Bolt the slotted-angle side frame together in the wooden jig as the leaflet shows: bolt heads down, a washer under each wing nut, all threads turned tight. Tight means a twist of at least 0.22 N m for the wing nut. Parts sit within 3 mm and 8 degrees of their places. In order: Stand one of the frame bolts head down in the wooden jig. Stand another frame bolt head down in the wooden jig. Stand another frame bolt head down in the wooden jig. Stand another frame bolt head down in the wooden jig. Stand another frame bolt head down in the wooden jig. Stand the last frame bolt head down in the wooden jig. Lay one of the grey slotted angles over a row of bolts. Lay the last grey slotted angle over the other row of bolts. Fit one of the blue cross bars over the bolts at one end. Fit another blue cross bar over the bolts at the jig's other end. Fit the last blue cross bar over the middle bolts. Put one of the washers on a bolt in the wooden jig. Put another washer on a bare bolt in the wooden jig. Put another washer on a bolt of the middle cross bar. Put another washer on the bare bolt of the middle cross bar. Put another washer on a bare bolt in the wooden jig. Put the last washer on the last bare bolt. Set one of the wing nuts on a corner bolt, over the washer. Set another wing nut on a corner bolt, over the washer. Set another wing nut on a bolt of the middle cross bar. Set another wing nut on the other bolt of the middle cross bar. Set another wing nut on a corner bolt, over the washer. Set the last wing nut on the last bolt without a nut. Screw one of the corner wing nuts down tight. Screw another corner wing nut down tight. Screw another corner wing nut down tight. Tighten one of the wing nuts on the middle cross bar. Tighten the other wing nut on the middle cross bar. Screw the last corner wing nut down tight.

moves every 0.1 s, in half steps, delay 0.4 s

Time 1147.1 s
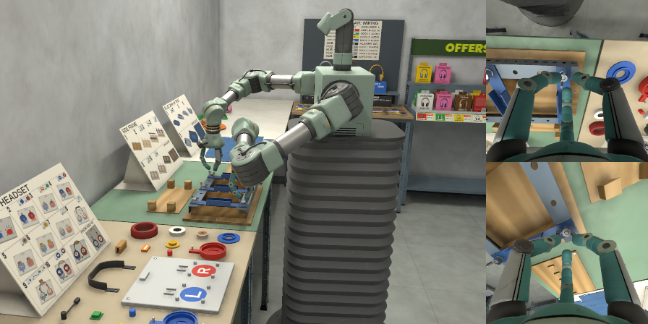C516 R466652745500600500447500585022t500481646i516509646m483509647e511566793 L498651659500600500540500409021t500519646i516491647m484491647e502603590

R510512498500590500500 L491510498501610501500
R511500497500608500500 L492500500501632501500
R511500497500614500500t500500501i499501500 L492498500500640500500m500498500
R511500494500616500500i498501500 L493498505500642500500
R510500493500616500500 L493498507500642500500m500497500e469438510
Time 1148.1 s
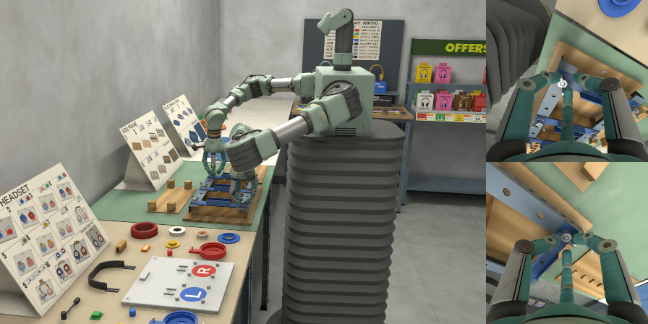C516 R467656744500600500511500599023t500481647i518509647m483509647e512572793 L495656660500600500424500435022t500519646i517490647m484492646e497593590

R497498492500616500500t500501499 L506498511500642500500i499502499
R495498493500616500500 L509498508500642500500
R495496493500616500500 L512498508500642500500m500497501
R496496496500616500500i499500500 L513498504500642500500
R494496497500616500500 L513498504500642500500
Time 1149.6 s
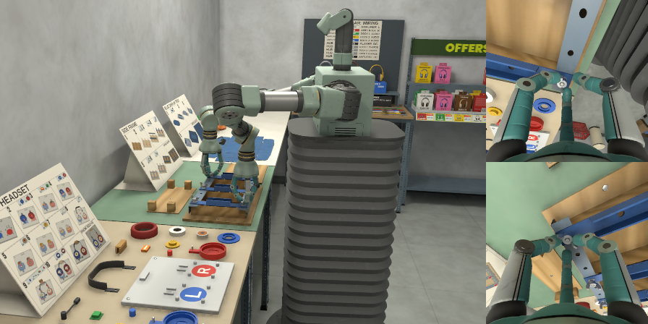C516 R463656741500600500534500406021t500482646i516509646m483509647e514589790 L499656663500600500586500551023t500519646i517490646m483490647e485557607

R503498508500614500500 L497498489500642500500
R503498508500616500500t500498500 L494498492499642501500e503460541
R506498508500616500500t500498500 L493498493499642501500m501498500e502478524
R506498505501604499500 L493498496500628500500e502492507
R506498503503568500500t500498501 L496498496500584500500e501498501
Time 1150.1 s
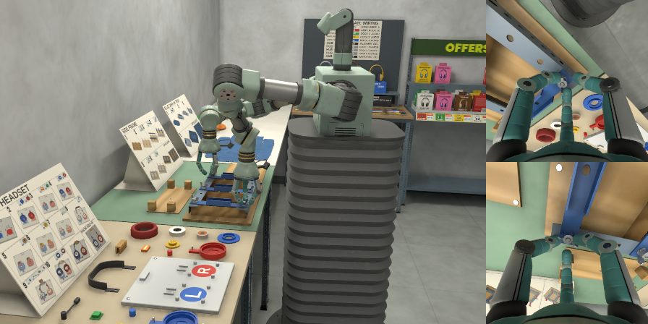C516 R462656743500600499448500414022t500482647i517510647m483509647e516595789 L499656660500600501585500447022t500519646i517491647m483490647e485545615

Ri497500500 Li499501500
Li499500500
Ri496500499 L503496500500502500500
Lm501499500
Rt500501500i496499499 Li499501499
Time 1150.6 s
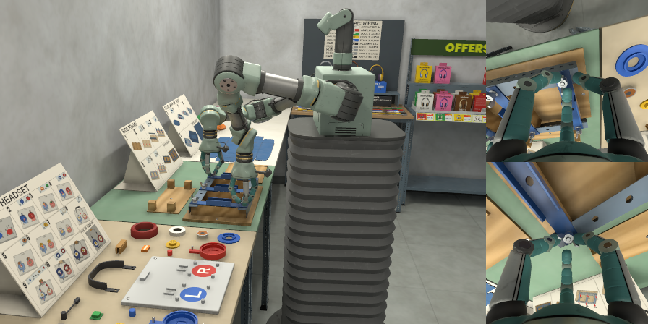C516 R463657745500600500404500471024t500480647i518510647m483509647e518600789 L497656659500600500511500401022t500519646i516491647m483490647e486540620

Ri496499499
R501494499500488500500 L503496500500486500500
R500484497500452500500 L507484501500442500500e498516463
R497474494500416500500 L511476502500398500500e499526442
R497468492499392501500 L513472504500370500500i500499500e500536438
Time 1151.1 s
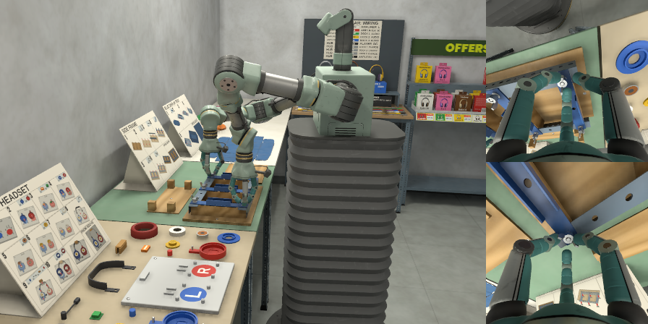C516 R463657745500600500404500473024t500480647i518510647m483509647e518600789 L497656659500600500509500400022t500519646i517491647m483490647e486539620

R500474489500384500500i497499499 L511478502500364500500m500501500
R504484490500384500500i501500500 L509486505500362500500
R505492491500384500500i502500500 L507494507500360500500
R505496494499384499500 L505498510500360500500
R505496494500384500500 L503498511500360500500
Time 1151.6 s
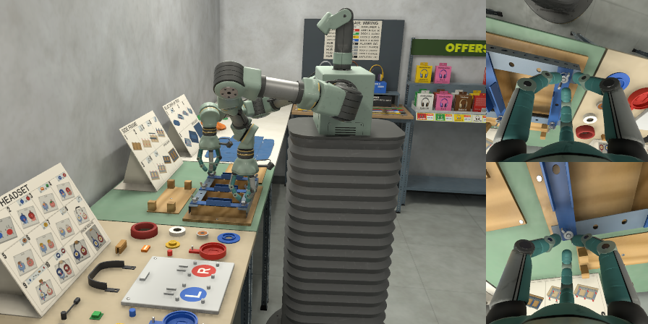C516 R462653744500600500430500429021t500480647i514509646m483509647e516595789 L498652660500600500564500424022t500519646i516491646m484489647e486543613

R507496495500384500500 L500498511500360500500
R508498497500382500500 L498498509500360500500
R507498498500382500500 L496498507500362500500
R506496500500384500500 L495498506499362501500
R506496500500384500500 L493498505499362501500
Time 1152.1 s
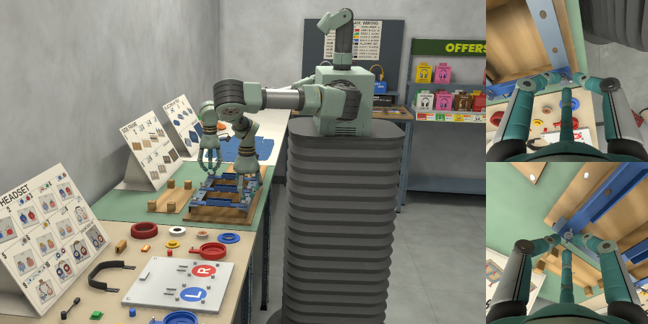C516 R463652742500600500513500401022t500480647i516509646m483509647e514587791 L499651662500600500598500521022t500519646i516490646m484490647e486554604

R504496498500384500500 L492498503500360503500
R504498498500384500500 L492498500501360501500
R504498498500384500500 L493498496500360500500
R504496498500382500500 L493498493500362500500
R504496498500382500500 L493498493500362500500
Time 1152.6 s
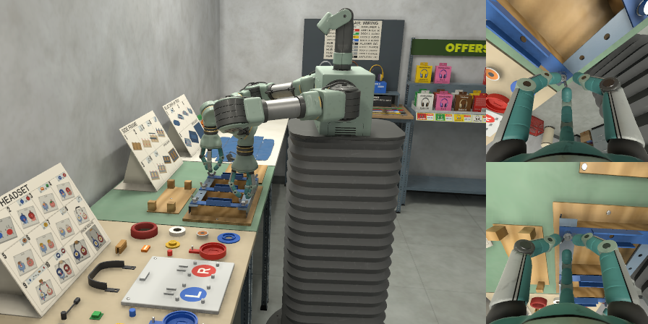C516 R464652742500600500586500449022t500480647i516509646m483509647e513581792 L498651664500600500528500596022t500519646i516490646m484490647e487566600

R503496497500384500500 L494498492500360500500
R503498497500384500500 L495498490500360500500
R503498497500384500500 L497498489499360501500
R506496497500382500500 L501498487499362501500
R506496497500382500500 L505498488499362501500
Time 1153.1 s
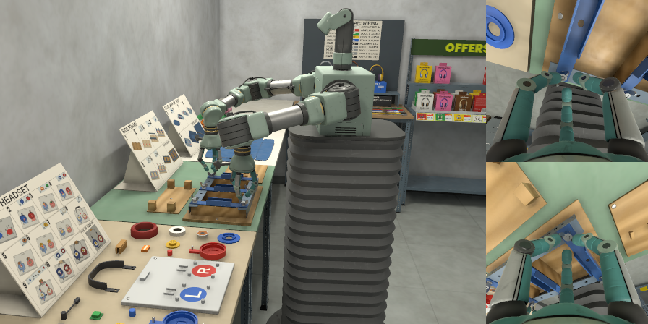C516 R464652742500600500593500537022t500480647i516509646m483509647e511575792 L495651663500600500428500570022t500519646i516490646m484490647e490577595

R506496497500384500500 L505498488500362500500
R507498495500384500500 L507498490500360500500
R508498497500384500500 L508498491500360500500
R510498498500382500500 L511498494500360500500
R510496501500382500500 L513498495500362500500
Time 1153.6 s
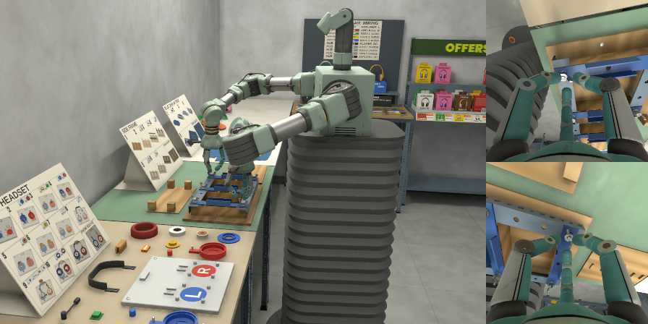C516 R465652742500600500529500596022t500480647i516509646m483509647e510570791 L495651661500600500405500469022t500519646i516490646m484490647e495589591

R509496502500384500500 L513498498499362501500
R507502504499398499500 L513504501499378501500
R506520503500442500500 L508520500500428500500
R503532500500496500500 L504532498500494500500
R500526497500554500500 L497526497500562500500
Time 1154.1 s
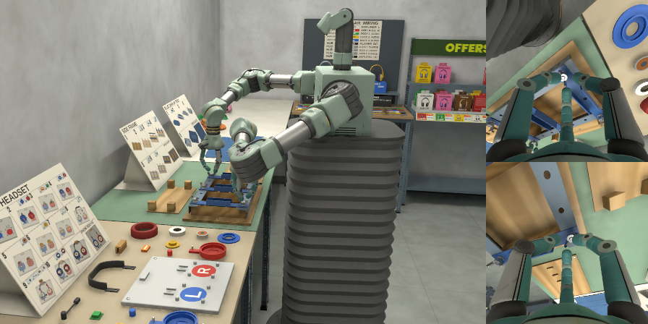C516 R466652741500600500442500581022t500480647i516509646m483509647e509565790 L496651659500600500483500402022t500519646i516490646m484490647e501600590

R497510494500590500500 L493512499500606500500
R494500495500610500500 L490502502500630500500
R494500497500614500500i500503501 L493498505500636500500i500501500m500499500
R493500499500616500500 L493498507500638500500m500498500
R493498502500616500500i500504501 L495498509500638500500
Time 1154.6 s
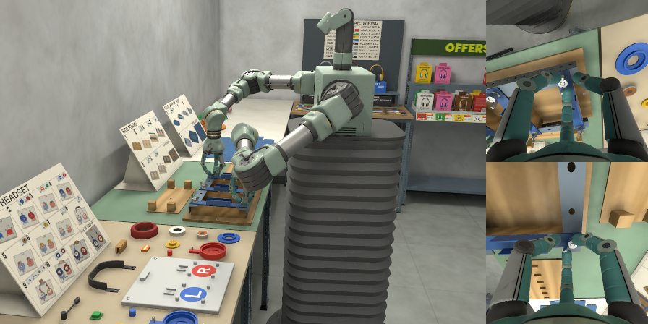C516 R466656741500600500430500572022t500480647i516508646m483509647e508567790 L497656659500600500502500400022t500519646i516490646m483491646e504607590

R493498502500616500500i501505501 L496498510500638500500i500502500
R493498505500616500500 L499498510500638500500m500497501
R495498506500616500500i501506502 L502498510500638500500m500496501
R496498507501616501500 L503498511500636500500i499502500
R496498507500614500500 L506498511500636500500
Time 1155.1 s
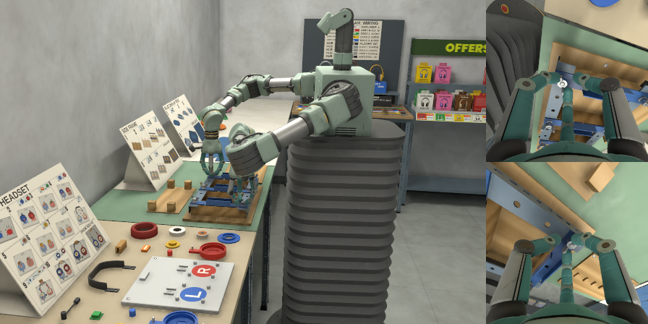C516 R464656741500600500511500599022t500480647i516507646m483510647e509571789 L495656660500600500414500449022t500519646i517490647m484492646e498595590

R499498507500614500500i501505501 L507498510500638500500
R500498508500614500500 L510498507500638500500m499497501
R503498508500616500500 L512498505500638500500
R503498508500616500500i501504500 L513498504500638500500
R503498508500616500500 L513498501500638500500
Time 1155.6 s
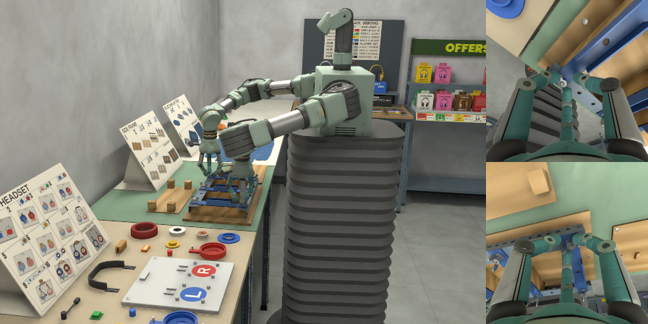C516 R462657742500600500584500554023t500480647i516509647m483510647e510576790 L495656663500600500414500550022t500519646i517490647m484491646e492584594

R505498507501614499500 L513498498501638499500
R507498507501614499500i500503500m502499499 L513498495501636499500i498502499
R509498505500616500500 L511498494500636500500
R509498505501616501500i500502500 L511498494500638500500
R510498504501616501500 L511498491500638500500m500498500
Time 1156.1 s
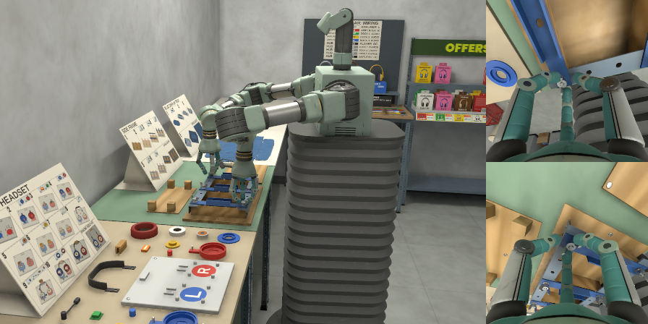C516 R462657744500600500595500467024t500480647i517511647m483510647e512581791 L497656664500600500503500600023t500519646i517490647m483490647e488573599

R511496502500614500500i500501500m502498499 L507498490500638500500i499502499
R513498501500614500500i499500500m502497499 L505498488500638500500
R511498500500614500500 L502498489500638500500
R510498498500616500500i499499500m502496499 L500498489500638500500
R511498497500616500500 L497498489500636500500
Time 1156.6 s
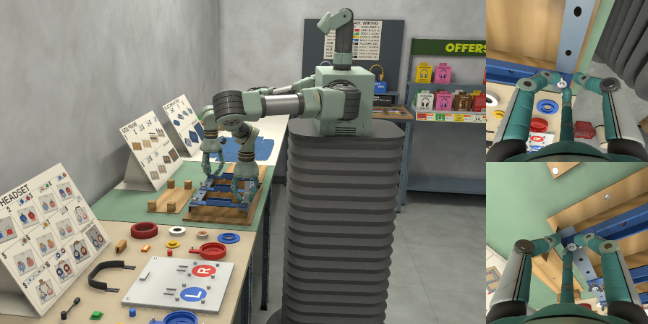C516 R464657745500600500534500406025t500480647i517512647m483511647e515587792 L499656663500600500589500546023t500519646i516490647m483490647e486562604

R510498495500616500500i499499500m502495499 L495498490500636500500m501499500e501442547
R508498494500616500500 L494498492500638500500
R508498494500614500500i499499500 L493496493500638500500
R508496494501602499500m501495499 L494496495499624501500i499501499e503464541
R507496495501568499500 L497498497499580501500e501482523
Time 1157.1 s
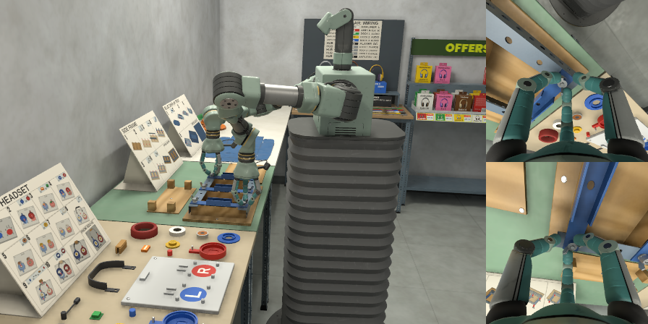C516 R466657745500600500448500415024t500480647i517511647m484511647e518594792 L499657660500600501583500444022t500519646i516491646m483490647e485550610

Ri498499499 L500498497500538500500
R503498497 L501498499500510500500
Rm500496499 Li499501500
Li499501500
Ri498500499
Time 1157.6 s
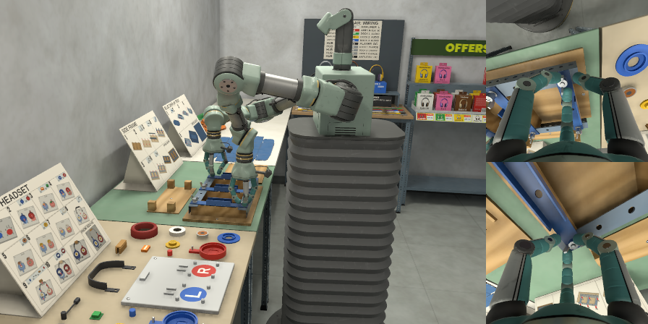C516 R467657744500600500404500471023t500480647i517510647m484510647e520600790 L497657659500600500511500401022t500519646i517491646m483491647e486540620

R501490501500478500500 L506492500500474500500
R502480504500440500500 L510480501500428500500i498501499e500520456
R499472507499406501500m500497499 L511474502500388500500
R497470506499388501500i501500500 L513472504500366500500i500499500
R494478503500384500500m500501500 L512480505500362500500m500501500
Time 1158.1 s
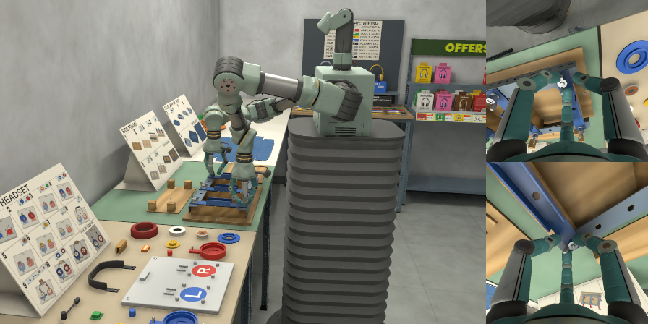C516 R467657744501600500404500472022t500480647i516509647m484509647e520600790 L497656659500600500509500400022t500519646i517491647m484491647e486540620

R494486500500384500500i501500501m500503501 L510488507500360500500
R494494500500384500500 L506496508500360500500
R496496499500384500500 L503498508500360500500
R496498496500382500500 L502498510501362501500
R496496496500382500500 L500498508501362501500
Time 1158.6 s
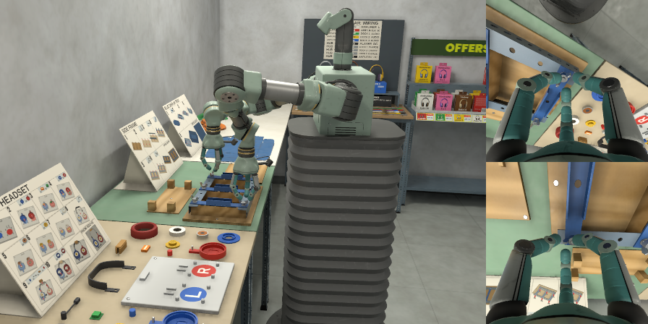C516 R466652745500600500448500414021t500480647i516509646m484507646e518592793 L499652660500600500583500444022t500519646i516491646m484490647e486546610

R498496496500384500500 L498498509501362501500
R500496497500384500500 L495498506500360500500
R501498496499384501500 L495498506500360500500
R500498497499384501500 L493500505500360500500
R501498496500384500500 L492500503500360500500
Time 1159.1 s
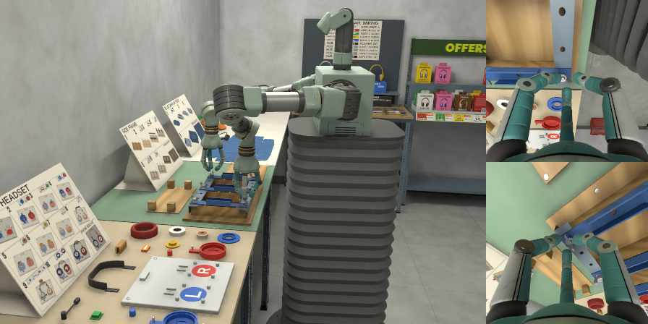C516 R464652745501600500536500407022t500480647i516509647m484509647e515585793 L499652663500600500588500547022t500519646i516490646m484490647e486558603

R500496497500382500500 L490498499500360500500
R503496497500382500500 L491498498499362501500
R501496499500384500500 L493498493499362501500
R501496499500384500500 L494498492500362500500
R500496500500384500500 L495498490500360500500
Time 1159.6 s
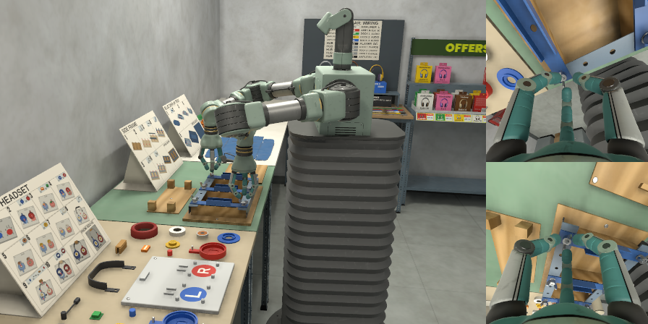C516 R464652744500600500595500470022t500480647i516509647m484509647e513579793 L497652664500600500499500600022t500519646i516490646m484490647e488570598

R500496500500382500500 L497498489500360500500
R499496499499382501500 L500498489499360501500
R499498499499382501500 L501498490499362501500
R500498497500384500500 L504498490500362500500
R498498496500384500500 L507498490500362500500
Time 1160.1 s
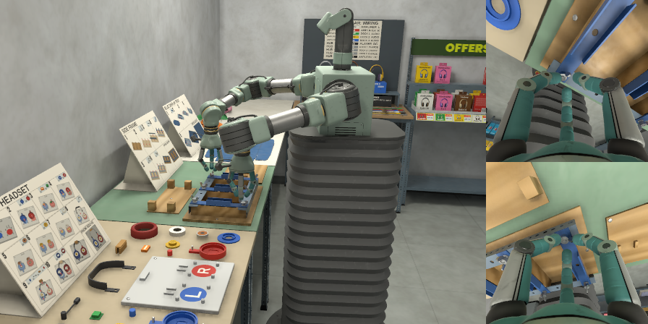C516 R464652744500600500582500557022t500480647i516509647m484509647e511574792 L495652663501600500412501547022t500519646i516490646m484490647e492581594

R497496494500384500500 L508498488500360500500
R497496494500384500500 L511498491499360501500
R500496494500384500500 L512498492499360501500
R501496493500382500500 L513498495500362500500
R502498491500382500500 L513498498500362500500
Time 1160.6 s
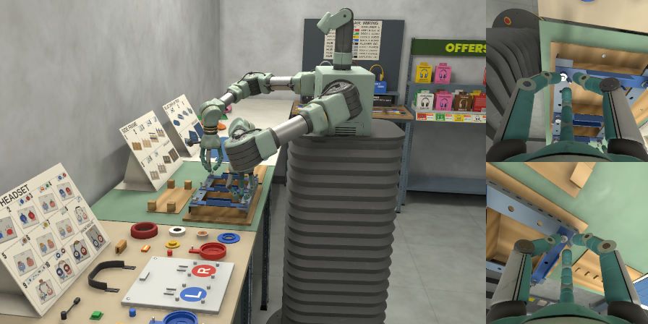C516 R463652744500600500506500600022t500480647i516509647m484509647e510569791 L495652660501600500417501444022t500519646i516490646m484490647e496592590

R503508494500410500500 L511508500500392500500
R501524496500458500500 L507526501500446500500
R501532501500512500500 L500532500500516500500
R502522504500554500500 L494522500500578500500
R500506506500578500500 L492508500501616501500
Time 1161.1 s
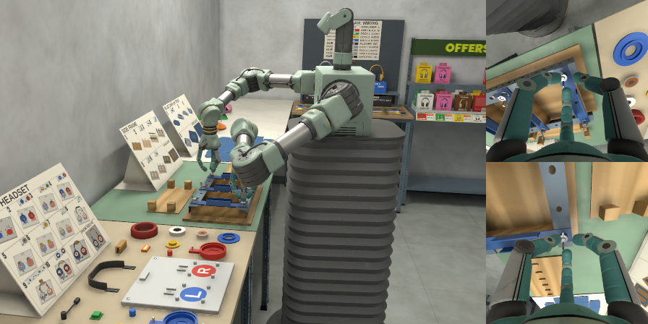C516 R462652742500600500425500566022t500480647i516509647m484509647e508565789 L497652659501600500510500400022t500519646i516490646m484490647e502604590

R502498507500590500500 L493500502501632501500m500499500
R505498507500592500500t500501499 L493498505500636500500i500501500m500498500
R505498507500592500500m498499500 L495498506500638500500
R505498507501592501500t500502499 L495498509500638500500m500497500
R505498507501592501500 L498498509500638500500
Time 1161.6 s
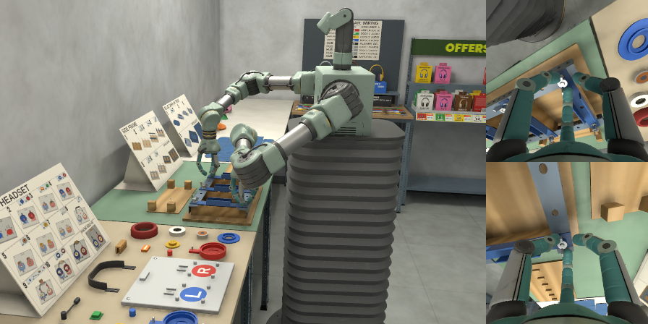C516 R462657743500600500441500581022t500480647i516509647m485510647e508568788 L496657659500600500476500403022t500519646i517490646m484492646e503605590

R506498505501592501500m498499500 L499498510500638500500m500496501
R509498505500592500500t500503499 L502498510500638500500i500502500
R507498504500592500500m498500500 L505498510500638500500
R509498505500592500500 L506498511500638500500
R509498502500592500500 L507498510500638500500i499502500
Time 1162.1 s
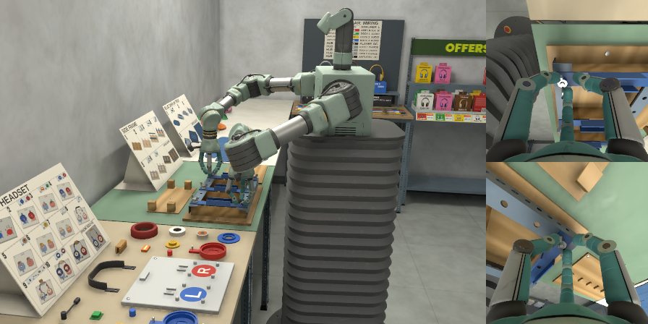C516 R463657744500600500509500600023t500480647i516509647m484509646e509571790 L495657661500600500403500474022t500519646i517490647m483492646e497593591

R510496504501592501500 L510498507500636500500m500497501
R509498502501592501500t500503499m501500500 L512498505500636500500
R510498501500592500500 L511498502500638500500
R508498500500592500500 L513498501501638499500
R510498498500592500500 L513498498501638499500i499501499
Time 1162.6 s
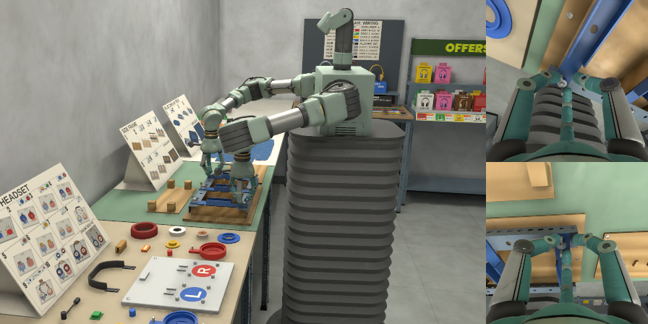C516 R464657745500600500572500569023t500480647i516509647m482510646e511575792 L495657663500600499431500572022t500519646i517490647m484491647e491582595

R510498498500592500500 L513498495500638500500m500498500
R511498497500592500500 L511498494500638500500
R510498495500592500500 L510498493500638500500
R508498494500592500500 L508498491500636500500
R507498493501592499500 L507498490500636500500
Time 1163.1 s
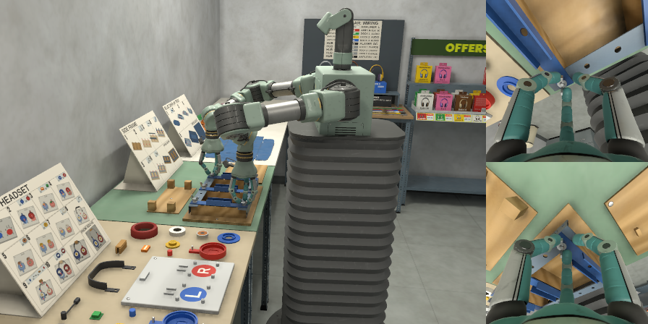C516 R465657745500600500600500505022t500481647i516509647m483509646e513579793 L498657664500600500530500595022t500519646i517490647m483490647e488571600

R507498493501592499500 L505498488500638500500e496444531
R505498491500592500500 L502498489500638500500i499502499m501498499e496438534
R505498491500592500500 L500498489500638500500e499444540
R502496491500592500500 L498496490500638500500
R502498491500592500500 L495498490499638499500
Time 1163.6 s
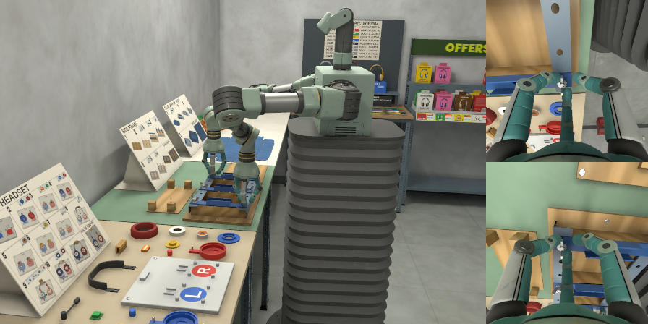C516 R467657744500600500579500439022t500481646i516509647m483510646e515584794 L499657662500600500598500520023t500519646i516490647m483490647e486559605

R500496492500590500500m500498501 L494496492499638499500i500501500m502499500
R500498492500590500500t500501500 L493498493500636500500
R500498494500574500500m500497500 L493498496500612500500e503472535
R500498497500546500500m499496500 L497498497500566500500e501490514
L501498499500526500500m501498501
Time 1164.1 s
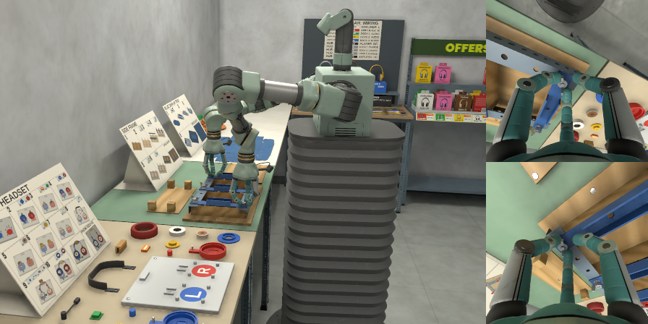C516 R467657742500600500519500402022t500482646i516509647m484511647e516589792 L498657660500600500564500423022t500519646i516491646m483490646e485547614

Rm498495499
Rt500501499
Rm497495499
Rm497495499
R503496500501496501500m497494500 L503496500500492500500
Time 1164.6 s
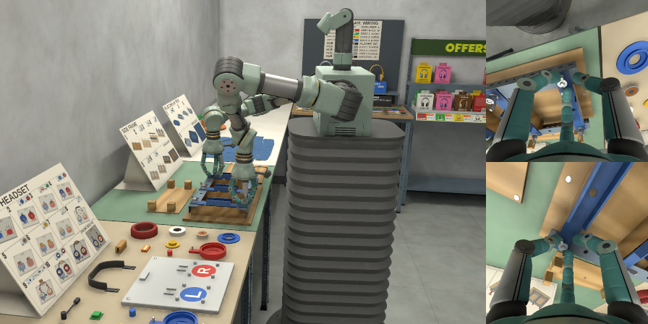C516 R466657742501600500479500402022t500481647i516509647m485511647e516593791 L497657659500600500509500400022t500519646i517491647m484490647e486540620

R504486501501472501500m497494500 L507486501500454500500e500520465
R504474504500444500500m497494500 L511476502500410500500m501499499e501552425
R503468506500426500500t500501500 L513472504500380500500i499500500m501499499e503578402
R503470506500418500500 L511476502500368500500i500499500e505578418
R503480506500416500500t500499501 L507484504500366500500m499501500
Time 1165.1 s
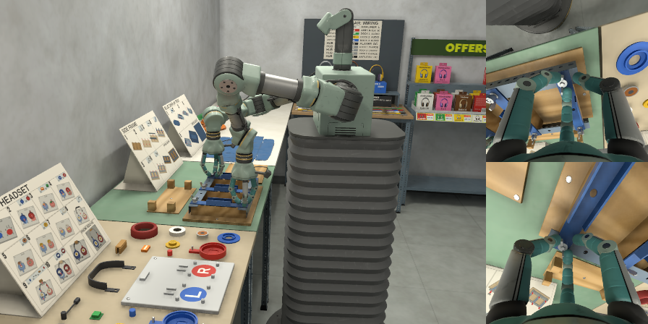C516 R466657741500600500481500402022t500481646i516509647m484511646e516593791 L497657659500600500512500401022t500519646i517491647m484490647e486540620

R503490506500416500500m501501500 L503492506500366500500
R503496506500418500500m502504500 L502496507500366500500
R502496507499418501500 L500498506500364500500
R500498506500418500500 L499498504499364501500
R500496506500418500500 L500498503499364501500
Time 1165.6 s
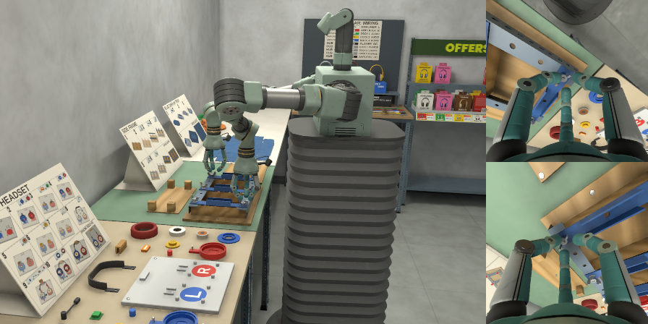C516 R467652743500600500538500408022t500482647i516509647m481505646e515586793 L499652660500600500587500451022t500519646i516491646m484490646e486553604

R499498504500418500500 L500498503500366503500
R499496504500418500500 L500498500501366501500e509542481
R497498503500418500500 L500498500501366501500
R497496503500416500500 L500498500500366500500
R496496502500416500500 L503500500500366500500
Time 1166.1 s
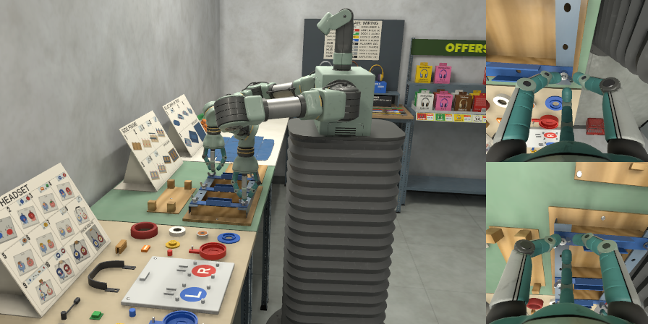C516 R467652744500600500586500449022t500481647i516509647m483509646e515581794 L498652662500600499586500551022t500519646i516491646m484491646e488565599

R496496502500418500500 L503500500500366500500
R496498502500418500500 L501498501500364500500
R497498500500418500500 L503498503500364500500
R496496499500418500500 L503498503499364501500
R496496499500418500500 L503498503499366501500
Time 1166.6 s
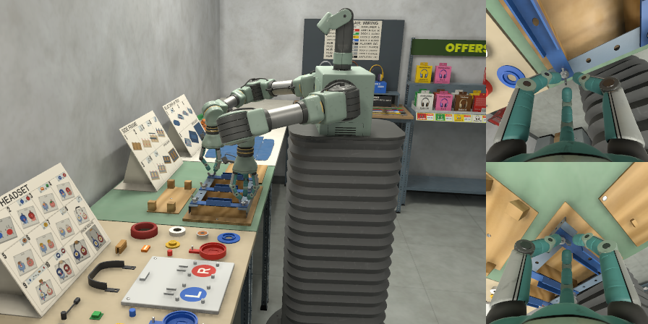C516 R465652745500600500599500511022t500481647i516509647m483509646e514577794 L498652662500600500499500600022t500519646i516491646m484491646e490575595

R496496499500418500500 L502498504499366501500
R494498497499416501500 L500498506500366500500
R496498496499416501500 L497498506500366500500
R497498494500416500500 L496498504500366500500e512536505
R498496493500418500500 L494498503499366501500e504518504
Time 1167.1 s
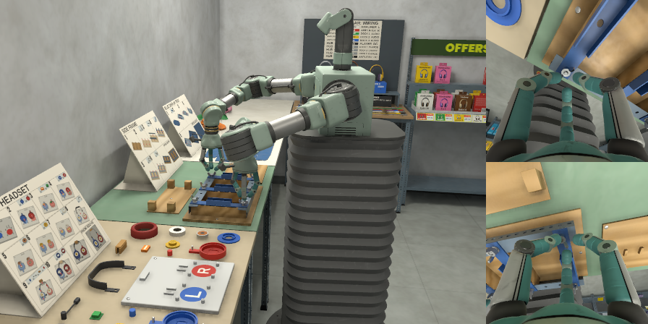C516 R464652746500600500573500568022t500481647i516509647m483509646e512573793 L498652663500600500413500549022t500519646i516491646m484491646e493586593

R500500494500424500500 L494502500499374501500
R500514497500456500500 L497516500
R501530499500492500500 L501530499501480501500
R504528501500524500500 L506528500501546501500
R503514503500538500500 L508514500500592500500
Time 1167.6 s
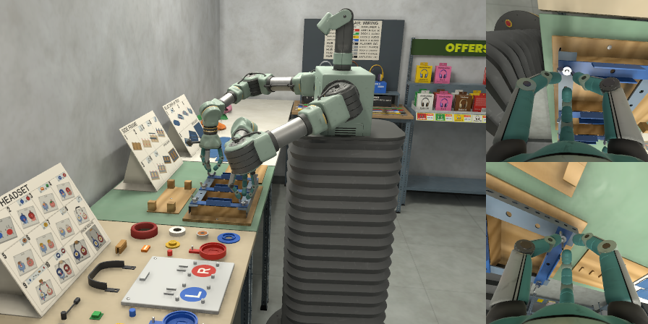C516 R463652745500600500518500598022t500481647i516509647m483509646e510570792 L497652664500600500414500450022t500519646i516491646m484491646e496596594

R504502504500546500500 L510502498500618500500
R504498504500546500500t500501499 L511498497500628500500
R504500504501546501500t500502499 L511498494500628500500
R504500504501546501500 L511498494500628500500t500499500
R503498503501548501500t500504499 L508498491500628500500
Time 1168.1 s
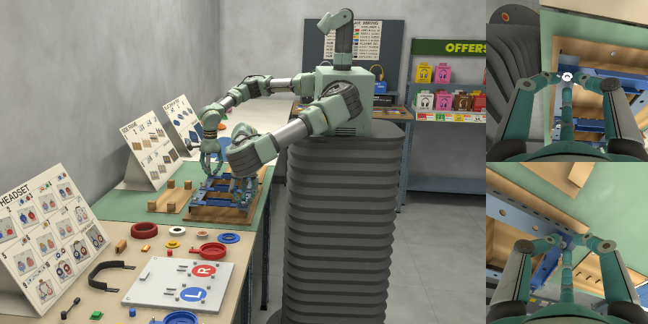C516 R463657744500600500520500598023t500480647i516509647m484510646e510572791 L497657664500600500408500460022t500520647i516490646m484491646e497597594

R504498504500548500500m498498501 L508498491500628500500i502502501
R504498504500548500500 L505498491500628500500t500498500
R504500504500548500500t500504498 L504498490500628500500
R504500504501548501500t500505498m498497500 L501498490499630499500t500497499
R504500504501550501500m497496500 L500498492499628499500
